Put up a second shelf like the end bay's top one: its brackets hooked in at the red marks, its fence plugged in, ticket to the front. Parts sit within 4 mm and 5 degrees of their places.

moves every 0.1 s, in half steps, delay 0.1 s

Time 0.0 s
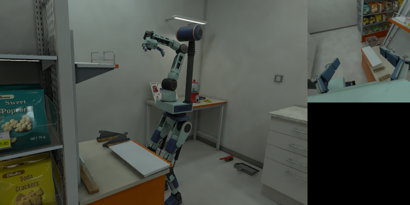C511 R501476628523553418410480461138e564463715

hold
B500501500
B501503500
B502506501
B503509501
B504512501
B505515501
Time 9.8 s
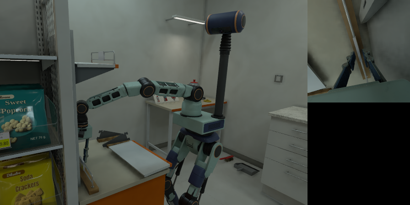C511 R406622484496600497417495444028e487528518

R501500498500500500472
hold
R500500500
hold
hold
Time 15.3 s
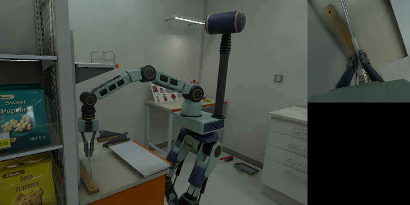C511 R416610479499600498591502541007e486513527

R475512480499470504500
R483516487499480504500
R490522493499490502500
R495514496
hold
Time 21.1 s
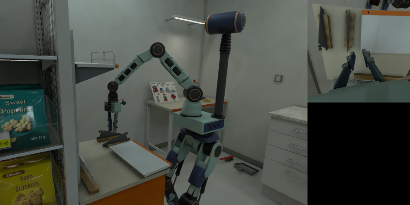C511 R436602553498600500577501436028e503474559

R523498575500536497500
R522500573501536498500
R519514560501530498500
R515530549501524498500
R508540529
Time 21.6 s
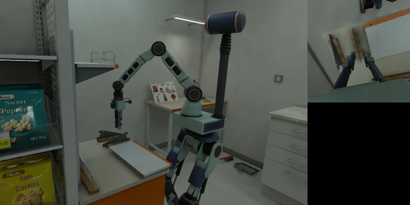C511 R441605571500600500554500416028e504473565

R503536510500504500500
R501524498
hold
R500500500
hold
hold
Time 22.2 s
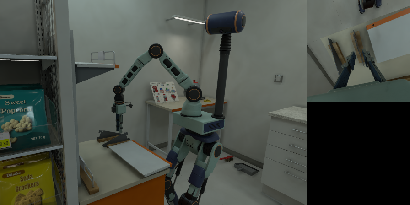C511 R441610572500600500553500415028e501476565

hold
hold
R497516498
R492534497498500499496
R494544498
R497542500500500500495
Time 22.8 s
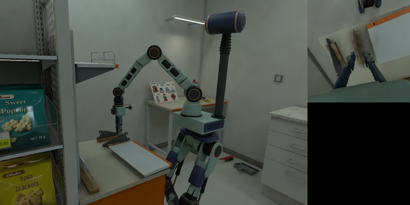C511 R440615571501600499553499415028e499478565

R501542498
R501542498499500502496
R500538500
R500530500
R498516499
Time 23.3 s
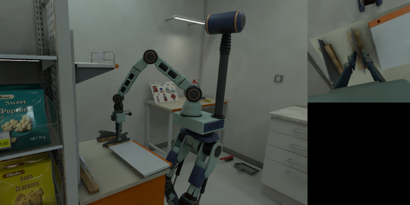C511 R440626571501600499553499415022e493485566

R498504499
R500500500
R502500501500500500478
hold
R500500500
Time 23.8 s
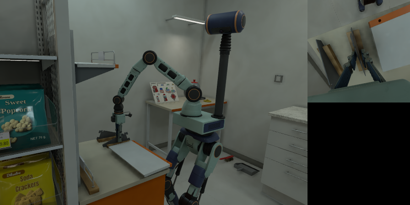C511 R440627571500600499553499415011e492486567

hold
hold
hold
R500478500
R500456500
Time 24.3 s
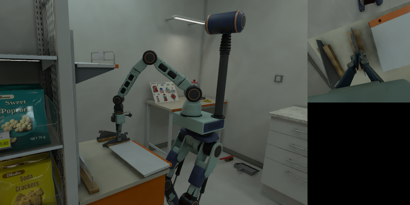C511 R440626571501600499553499415002e492485566

R498446499500502500500
R500448497501508498500
R501464496501520498500
R502482494500530500500
R502492491500534500500
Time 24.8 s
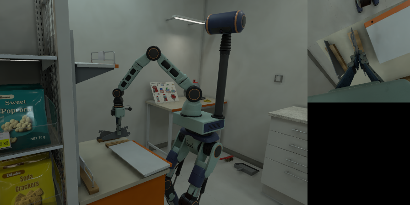C511 R441615570501600499540499409002e498479564

R502492491500536500500
R502492491500538500500
R502492494500538500500
R500492493500538500500
R501494496500538500500
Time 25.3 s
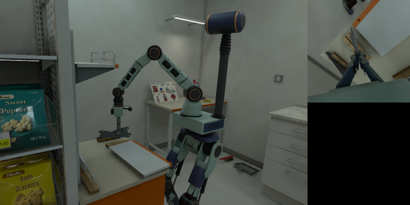C511 R441613568501600499506499400002e499478559

R502496494500536500500e503500477
R501496496500536500500
R501496496500538500500
R501496496500538500500
R502496497500538500500
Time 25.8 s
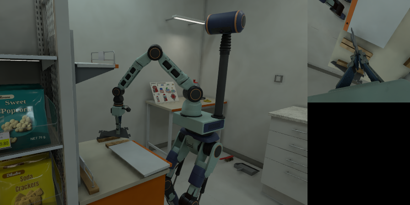C511 R441612567501600499470499404002e499478554

R500496497502538501500
R501498498500536500500
R501498498500536500500
R500498500499538502500
R498498499499538502500
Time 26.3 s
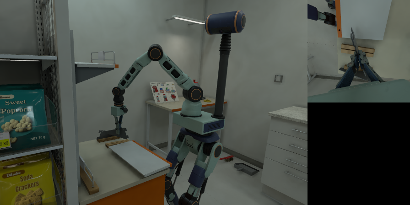C511 R441612566500600499439499421002e500479550

R498498499500538500500
R500498500500538500500
R501500498500538500500
R500500500500536500500
R498498499500536500500
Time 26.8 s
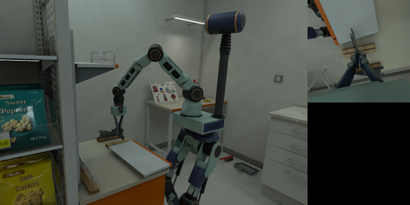C511 R441612566500600499415499448002e500480546

R499498502502538501500
R499500502502538501500
R500500500500536500500
R499500502500538500500
R497500500500538500500
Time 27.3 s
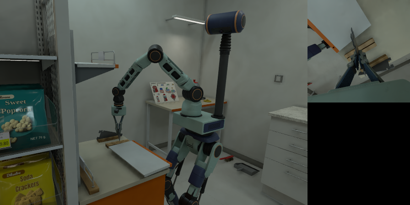C511 R441612566500600499402499482002e499481542

R497500500500536500500
R499500502500536500500
R499498502500538500500
R497498500500538500500
R499500502500538500500
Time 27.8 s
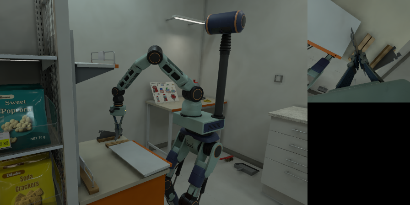C511 R440612567500600500402500518002e499483539

R500500500500536500500
R499500502502538501500
R497500500502538501500
R499500502500536500500
R499500502500536500500
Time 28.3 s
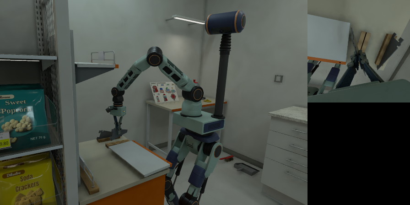C511 R440613567500600500414500551002e498486535

R499500502500538500500
R498500499500538500500
R499498502500538500500
R499500502500536500500
R500508500500532500500
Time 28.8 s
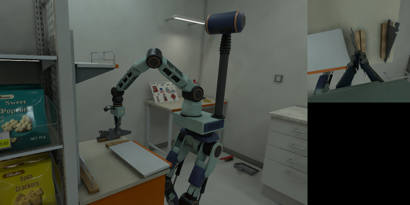C511 R439613567500600500435500576002e498488532

R500516500500524500500
R500526500500514500500
R500534500
R500522500
hold
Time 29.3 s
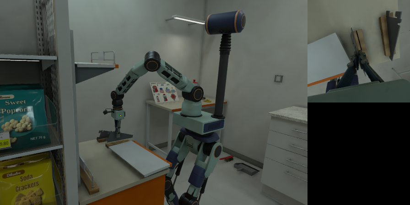C511 R439620567501600500447500585002e495493531

R500498500
hold
hold
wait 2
R502506501
R502516501
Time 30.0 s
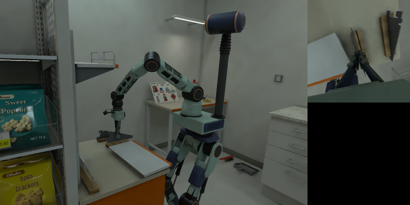C511 R439620567500600500447500585002e495493531

R502520501
R500518500498502499510
R500510503
hold
R501500498
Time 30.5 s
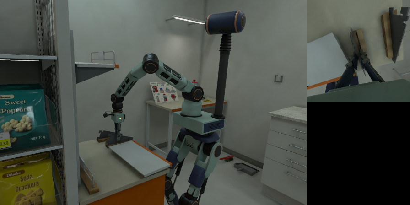C511 R439624567501600499448501585015e493495531

hold
hold
hold
R500500500497500508500
R500500500492500514500
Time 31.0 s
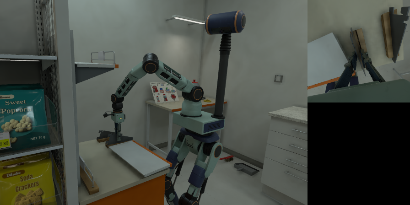C511 R439624567499600498448501585016e493494532

R500500500486500522500
R497500500482500527500e507456566
R500500500482500529500
R501500498482500529500
R503498500481500528500
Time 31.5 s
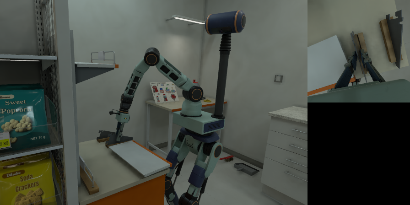C511 R439624567475595484448501585016e495483551

R503498500481500528500
R500500497480500530500
R498500499481498531500
R497500500481498531500
R496498499481500531500
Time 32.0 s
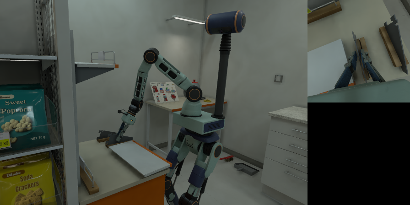C511 R439624567452582470448501585016e494483564

R498498499481500531500
R500500497481500531500
R498500499481500531500
R498498499482500527500
R500498500487500520500
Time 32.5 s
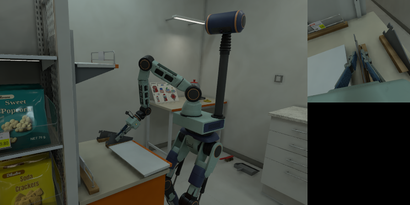C511 R438623567430557457448501585016e485498577

R500500500492500514500
R501500498494498508500
hold
R500500500500500500500
hold
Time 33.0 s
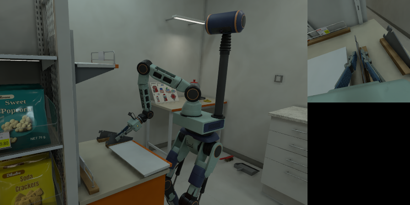C511 R438623567427550454448501585016e483502580

hold
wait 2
R496498502
R495498504499500502484
hold
hold
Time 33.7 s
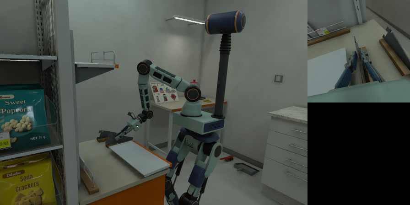C511 R438623567426550454448501585006e483502581

hold
hold
hold
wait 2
R500480500
R500458500
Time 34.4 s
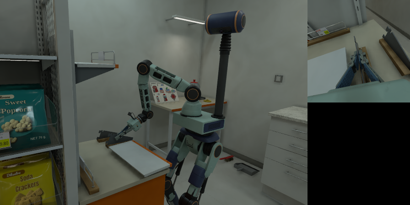C511 R438622567426550454448501585002e484501580

R496446499
R488446496501500498500
R463446492504498495500
R441446485507498490500
R426444481509498489500
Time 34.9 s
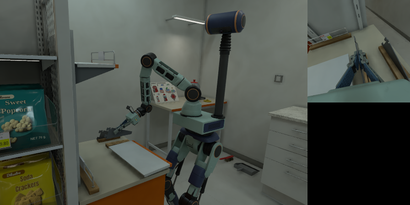C511 R432609566428553454447501585002e493485574

R423440479509498489500
R425440480510500487500
R422440480510500487500
R420438479509498489500
R422440480509498489500
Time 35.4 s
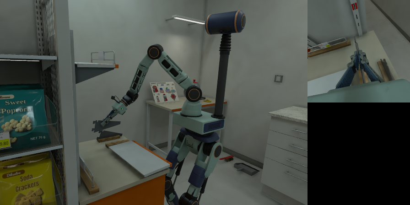C511 R414594560436564458445500584002e501476567

R422440480509500489500
R420438479507500490500
R421442477507500490500
R426448478507500490500
R435466473505500494500
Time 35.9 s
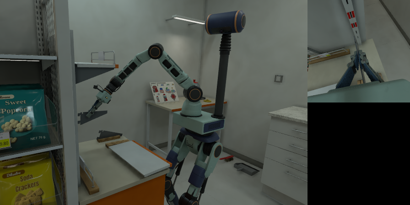C511 R390577554446575462443500582002e499479557

R445482470
R456494471
R466496479
R481498488
hold
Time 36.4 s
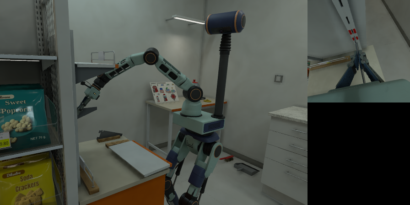C511 R378574547448577464443500582002e493485554

R500498500
hold
hold
hold
hold
R496498495
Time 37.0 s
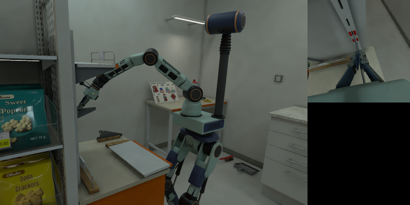C511 R377574547447577464444500583002e493485554

R491500488
R487500485
R488500486
R489500489498500499500
R487498490
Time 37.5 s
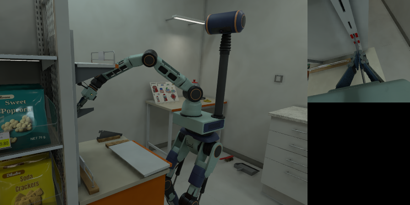C511 R374574543448577463443501582002e491488552

R488498493
R490498493
hold
R498498499
hold
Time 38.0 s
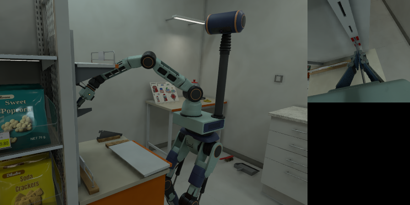C511 R372574542448577463443501582002e490490552

hold
R495500496
R490500493
R489502491
R492506494
R498510499
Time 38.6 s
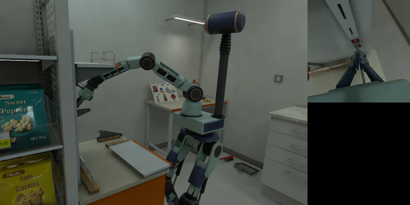C511 R370575541448577463443501582002e488492551

R500512497
R501512498
R502510501
R505506504
R508504506e502498494
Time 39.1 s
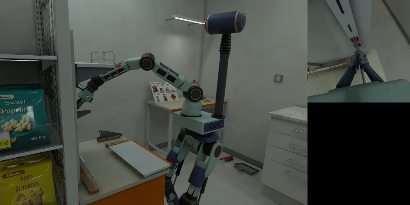C511 R371577540447576463443501582002e488493552

hold
hold
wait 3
R503502502
R500502500501498498516
R498502499
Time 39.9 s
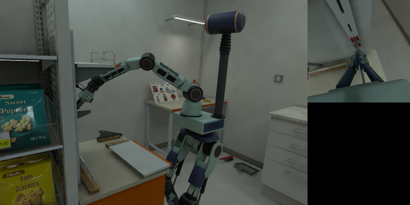C511 R371577540447576463443501582003e488493551

hold
hold
hold
hold
R511482509
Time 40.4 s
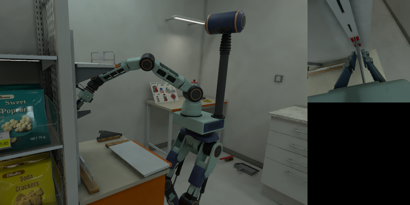C511 R370578540448577463443501582022e488493551

R521462516500502500504
R527446521
R530444520500500500507
R533438523
R540436526
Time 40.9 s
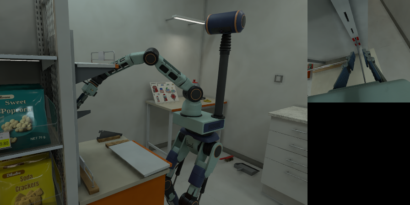C511 R377566545447576463444501583030e494485552

R559462541499500502500
R578494553498500503500
R585516560496500505500
R585524560495498506500
R582534561495498506500
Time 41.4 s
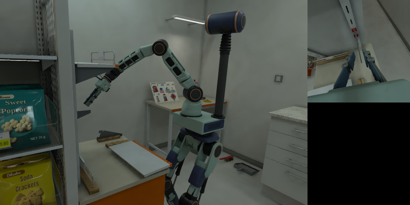C511 R398562559443572461444500583030e510469561

R576540561494500505500
R569550561494500505500e506496535
R564560562495498506500e490508535
R555570560494498508500
R548576559494500508500
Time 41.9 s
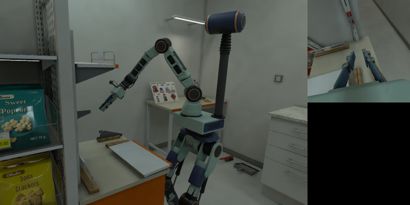C511 R416576576438565457443500582030e511468571

R542580560494500508500
R537578556494498508500
R536580558494500508500
R536584558494500508500
R537582556494500511500
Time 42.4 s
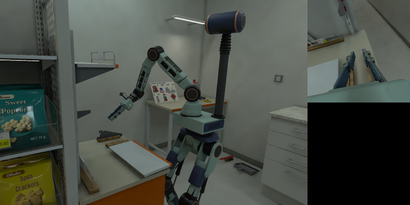C511 R425596591433558454444500583030e501479584

R536578555494500511500
R526574545494500508500
R512566527496500505500
R494548505
R479530489
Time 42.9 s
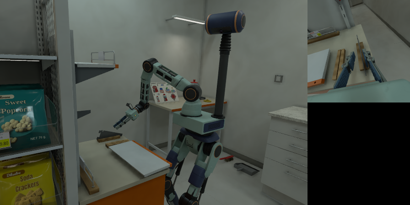C511 R431616602429550451443500582030e492501602

R481514488500500500500
R494504495
Re496500492
hold
hold
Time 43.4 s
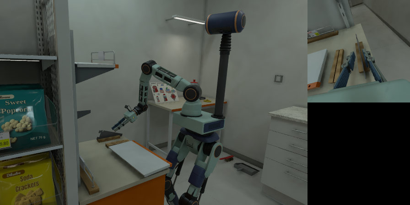C511 R428618600429550451443500582030e490503600

hold
hold
R485506493499500502497
R471514485497500500495
R465520480
R467520480
